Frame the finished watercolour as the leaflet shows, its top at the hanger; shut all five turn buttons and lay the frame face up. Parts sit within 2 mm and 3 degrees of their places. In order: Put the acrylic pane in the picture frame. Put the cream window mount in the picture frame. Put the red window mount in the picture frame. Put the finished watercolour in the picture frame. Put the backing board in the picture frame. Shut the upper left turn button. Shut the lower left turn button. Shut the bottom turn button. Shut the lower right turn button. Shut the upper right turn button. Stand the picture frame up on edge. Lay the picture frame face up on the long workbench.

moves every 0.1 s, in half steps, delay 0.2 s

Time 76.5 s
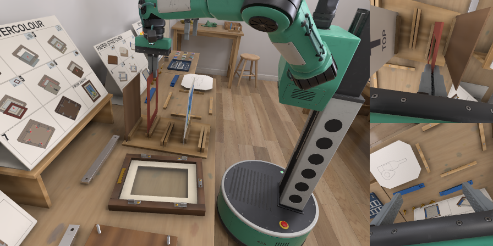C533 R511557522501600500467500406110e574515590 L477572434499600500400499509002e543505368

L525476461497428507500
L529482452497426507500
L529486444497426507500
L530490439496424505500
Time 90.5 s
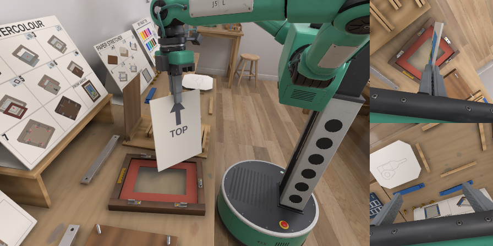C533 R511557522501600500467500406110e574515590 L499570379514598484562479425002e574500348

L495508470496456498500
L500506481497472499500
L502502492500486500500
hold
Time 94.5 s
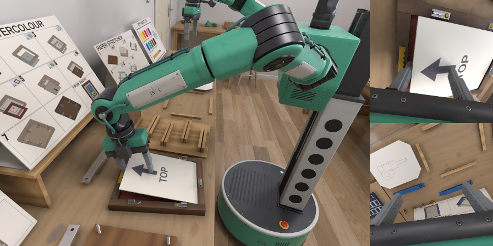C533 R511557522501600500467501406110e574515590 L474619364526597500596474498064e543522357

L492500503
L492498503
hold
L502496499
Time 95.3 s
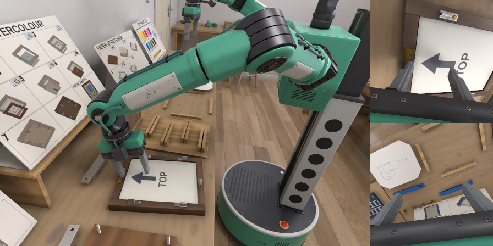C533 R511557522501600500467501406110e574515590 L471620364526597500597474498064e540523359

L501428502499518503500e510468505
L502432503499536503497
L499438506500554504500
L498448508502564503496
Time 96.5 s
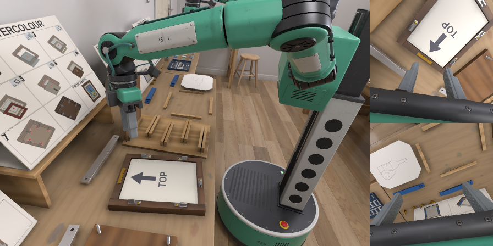C533 R511557522501600500467501406110e574515590 L468589372507598484545483412041e551511355

L491458546506570501500
L490458549506570499500
L491462550506568499500
L491464553506570499500
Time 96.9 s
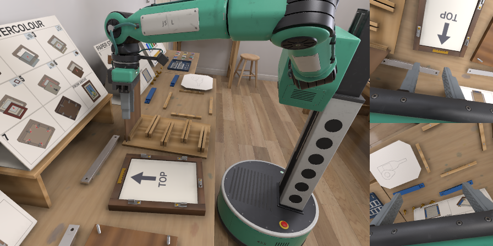C533 R511557522501600500467501406110e574515590 L466580381499599487494487401042e553510355

L492466555505570497500
L492468555505570497500
L490472556505570497500
L492476555505570497500
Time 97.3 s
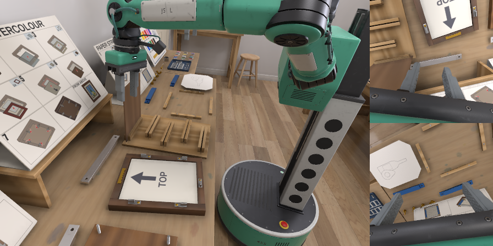C533 R511557522501600500467501406110e574515590 L463572394495600493440492420042e550509358

L493478556504570495500
L493482554502568496500
L493488554502570496500
L496492550501568494500
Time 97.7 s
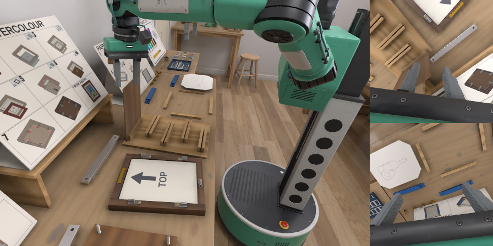C533 R511557522501600500467501406110e574515590 L461568404496600498411495455042e547509361

L497496544501562494500
L497498537501550497500
L499500524501536497500
L501500516501526497500
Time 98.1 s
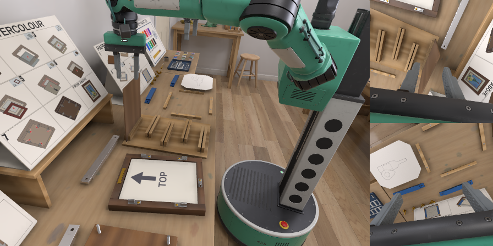C533 R511557522501600500467501406110e574515590 L459567415499600500400499505042e541509367

L502498511500514500500
hold
hold
hold
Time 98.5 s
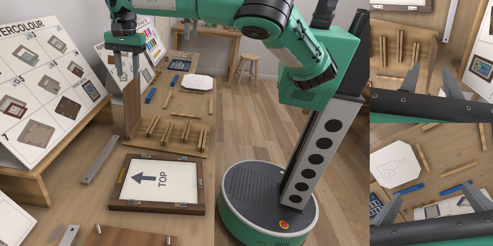C533 R511557522501600500467501406110e574515590 L459568417500600500401500517042e540509369

L501510521
L500524542
L500534554
L501536551
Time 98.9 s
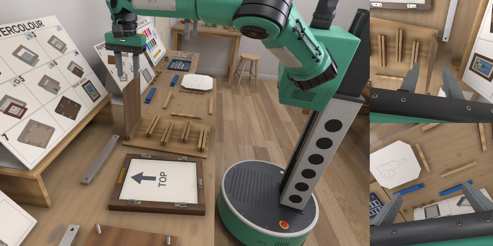C533 R511557522501600500467501406110e574515590 L459569420500600500401500517042e539509369

L502538534
L502536515
L503524505
L504510502
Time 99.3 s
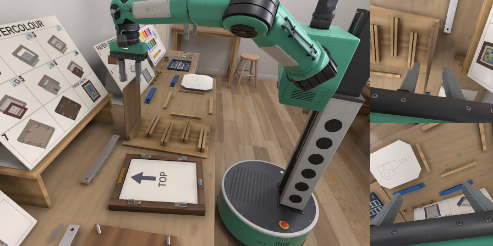C533 R511557522501600500467500406110e574515590 L459578429500600500401500517042e535510375

hold
L503498501
L503498501500502500460
L503498501500502500460
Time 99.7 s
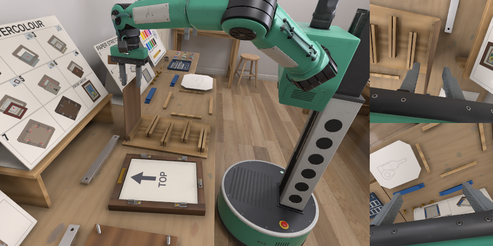C533 R511557522501600500467501406110e574515590 L459581429500600500401500517042e534511375

L503498501500500500460
hold
hold
hold
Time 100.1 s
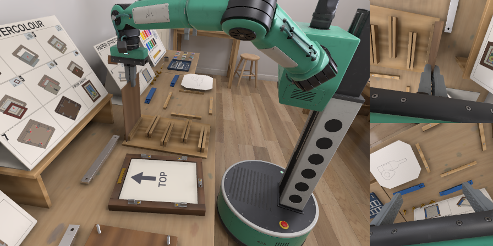C533 R511557522501600500467501406110e574515590 L459581429500600500402500517003e534511375

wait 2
L503474501
L503452501500496500500
L504446502499484503500
L504456500500466504500
L507468493499446506500
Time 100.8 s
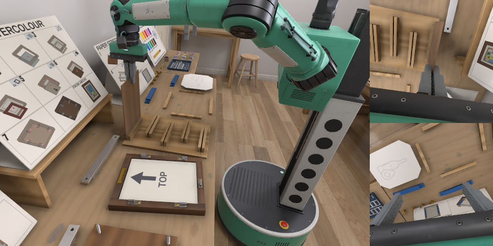C533 R511557522501600500467501406110e574515590 L459576428500600500401500516003e535510375

L511476484499432506500
L517480475499428506500
L522482467498426508500
L527484460497426507500e529474487
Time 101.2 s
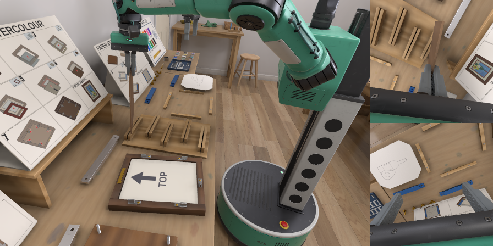C533 R511557522501600500467500406110e574515590 L460569427497600499402497480003e539505374

L530486453496426505500
L534488448496426505500
L538492444493426504500
L541492437492428503500
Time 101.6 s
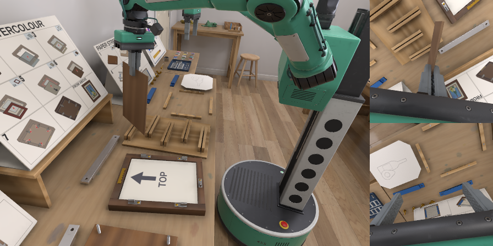C533 R511557522501600500467500406110e574515590 L465566417494600494432491427003e548499368

L544494435494426501500
L546498434494426501500
L548500433493426500500
L547502431493428500500
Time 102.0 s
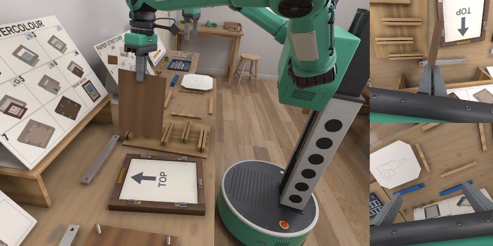C533 R511557522501600500467500406110e574515590 L473566403497599487480487403003e556497362

L549504432493428500500e532492483
L549506432492426498500e529492487
L549508434493424497500e526494489
L546512438493426497500
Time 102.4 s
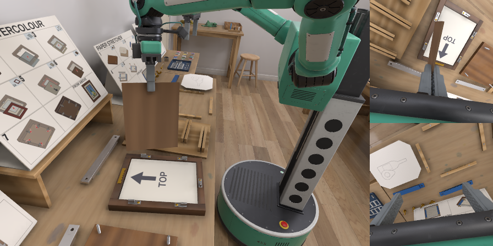C533 R511557522501600500467500406110e574515590 L482567389505598483527482405003e562496358

L546514441494428494500
L541516449494434494500
L535516457495440496500
L524510471496456498500
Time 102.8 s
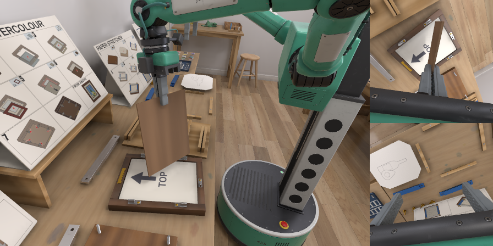C533 R511557522501600500467500406110e574515590 L491570375517597485572477434003e568496355

L517506482499472498500
L509502492499486498500
hold
hold
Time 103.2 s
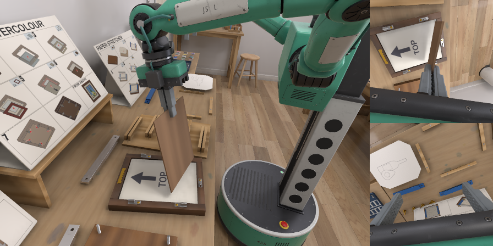C533 R511557522501600500467500406110e574515590 L496573368524597490589474463003e571496352

hold
L507510500500498500500
L513524499500494500500e496504498
L514526496500490500500e498504497
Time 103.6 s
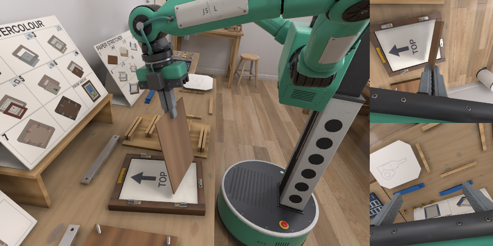C533 R511557522501600500467500406110e574515590 L496573368524597490590474465003e571496352

L514518496501486502500e502504496
L517508494501482502500e506504494
L518500491498478501500
L518496491498476501500
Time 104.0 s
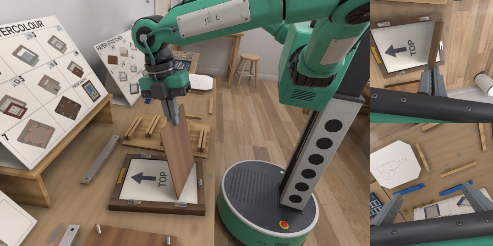C533 R511557522501600500467501406110e574515590 L498579367525597492592474471003e572497351

L520498490500474500500
L520498490499476498500
L521498492499478498500
L518498496500486500500
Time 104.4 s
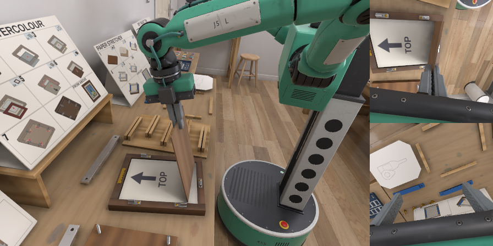C533 R511557522501600500467500406110e574515590 L502579364525597497596475490003e576496350

L513498499500494500540
L510500501500500500540
L504500502500500500540
L503498501500500500535
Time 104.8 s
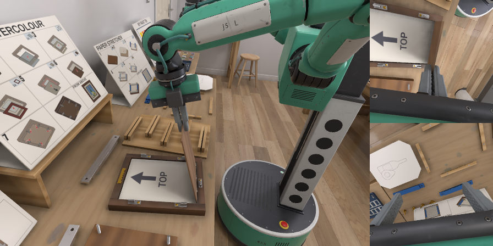C533 R511557522501600500467500406110e574515590 L505579363526597499597474498019e578496349

L503496501
hold
L498498501
L477510500
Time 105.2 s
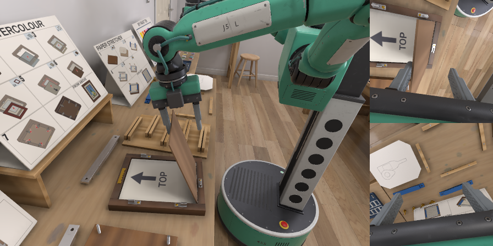C533 R511557522501600500467501406110e574515590 L505580363526597500597474498064e578496349

L453524501
L434540501e425530516
L430552501e419534522
L432562500
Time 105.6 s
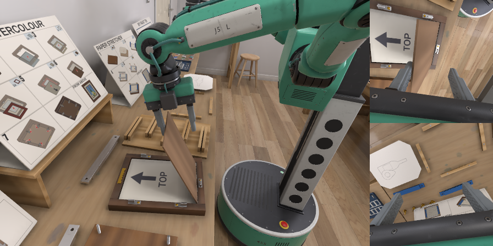C533 R511557522501600500467501406110e574515590 L498583363526597500597474498064e569500351

L437570501
L446576500
L455576500
L467572499
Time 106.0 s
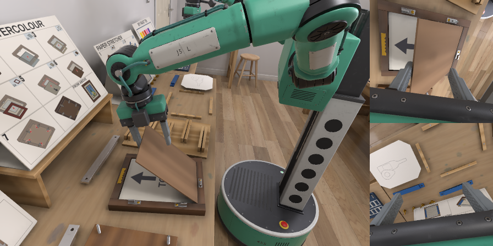C533 R511557522501600500467501406110e574515590 L484595364526596500596474498064e556507354

L477566500e453536522
L486556500
L491544501
L496530500
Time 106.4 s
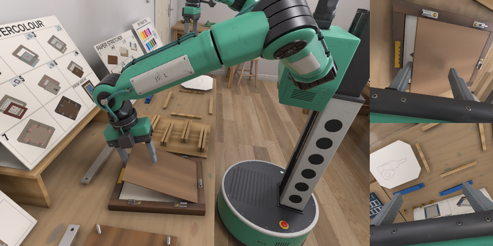C533 R511557522501600500467501406110e574515590 L475613364526596500596474498065e544517359

L497518502
L497508502
L494504501
L491500501
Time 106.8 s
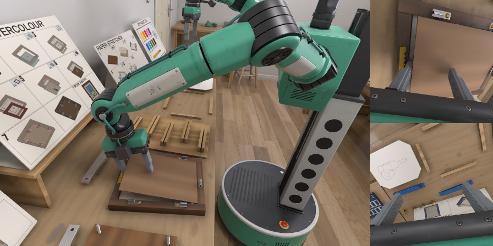C533 R511557522501600500467501406110e574515590 L474619364526597500597474498065e541520360

L492494503499500503496
L495476508500500507500
L499460517498500513472
L500470549500500519500
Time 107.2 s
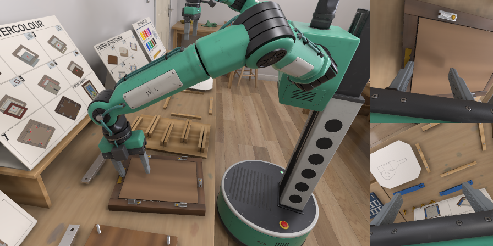C533 R511557522501600500467501406110e574515590 L471620364525597500597475498064e540521361

L501494582500500523472
L502510595500500523500e500470519
L503512592501500521485
L501508574501500516500
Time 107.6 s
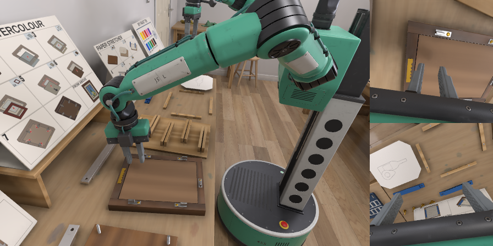C533 R511557522501600500467501406110e574515590 L471615373513599500599487498015e544515359

L503504554500500512500
L505500530501500506500
hold
hold
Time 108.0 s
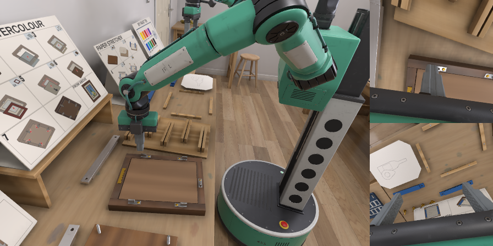C533 R511557522501600500467501406110e574515590 L471618389501600499600499498000e543509364

hold
L498510501
L498524501
L500522496
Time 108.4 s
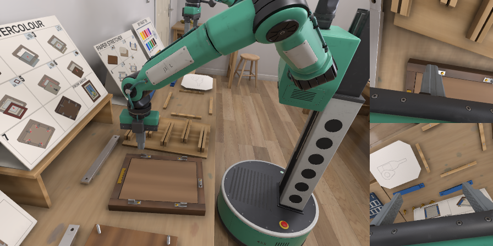C533 R511557522501600500467501406110e574515590 L472618390500600500600500498000e544509364

L503512489
L507502481
L509498476
L514498473
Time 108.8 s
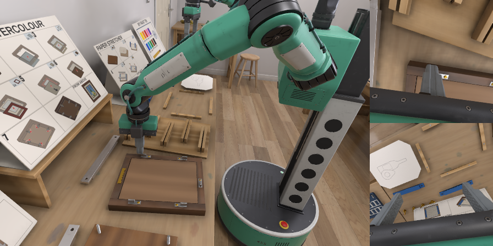C533 R511557522501600500467501406110e574515590 L471623389500600500600500498000e542512363

L519498477
L523498484
L522498491
L516496495
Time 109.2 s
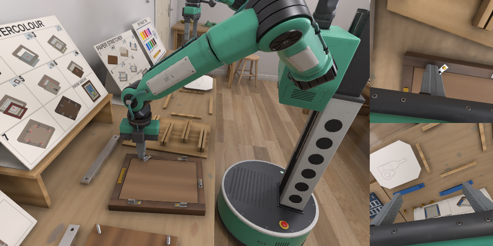C533 R511557522501600500467500406110e574515590 L473623384500600500600500498000e545512360

L506492499
L498480501
L499470503
L526476507e514480500
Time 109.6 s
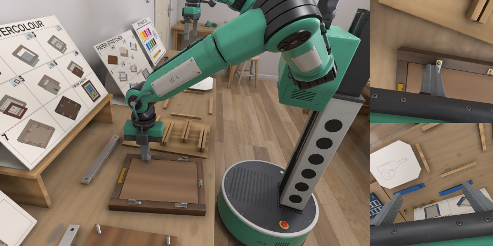C533 R511557522501600500467501406110e574515590 L476622383500600500600500498000e547512358

L558490514e526474496
L583496519e536470490
L594496522e540466489
L598496521e540462496
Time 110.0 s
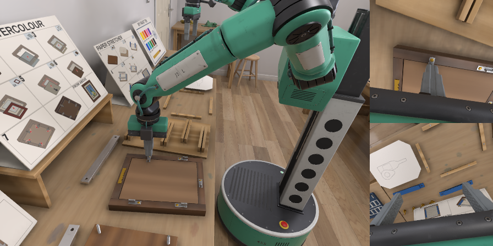C533 R511557522501600500467501406110e574515590 L481619384500600500600500498000e551508358

L597496520500500500500e539464502
L587496519e533468503
L573500516e524474504
L542510511e501492506
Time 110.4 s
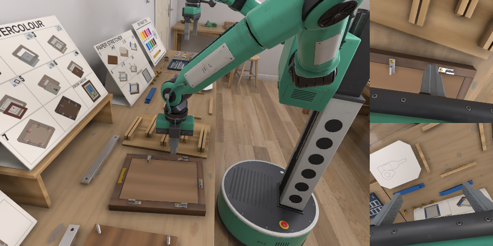C533 R511557522501600500467501406110e574515590 L501619388499600500600501498000e561499356

L516520507e486508504
L503520498e483514499
L501512490e491512494
L500502481e501510490
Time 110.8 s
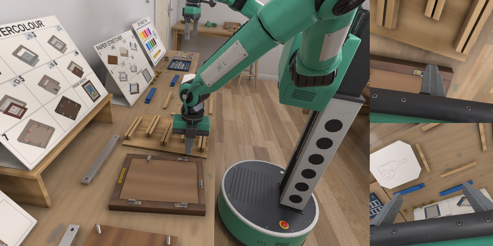C533 R511557522501600500467500406110e574516590 L510621390499600500600501498000e563496358

L499498475e508512486
L493498474e506512487
L485498476e500514488
L479498482e493516493
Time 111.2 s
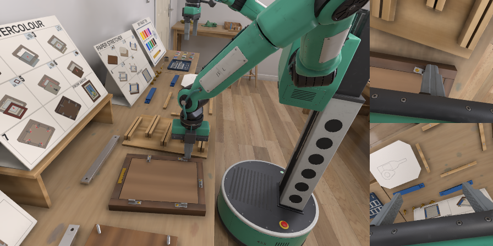C533 R511557522501600500467500406110e574515590 L510623386500600500600500498000e564498355

L479498489e490514495
L488496496e492508498
L497492499e496502500
L506482501e507494500
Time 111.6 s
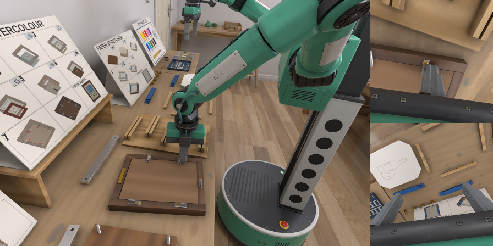C533 R511557522501600500467501406110e574515590 L506623382500600500600500498000e564500353

L512472497e519486500
L526478477e530488491
L537490453e541494482
L546498434e547498478
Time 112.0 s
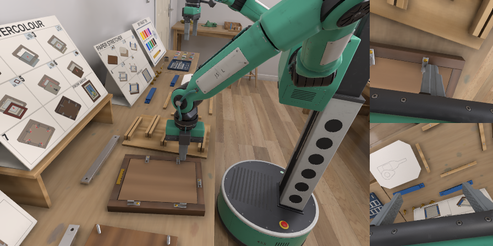C533 R511557522501600500467501406110e574515590 L506620382500600500600500498000e566499353

L550498422e555496478
L550496422e552492482
L547496428e544496484
L537498446e531498490
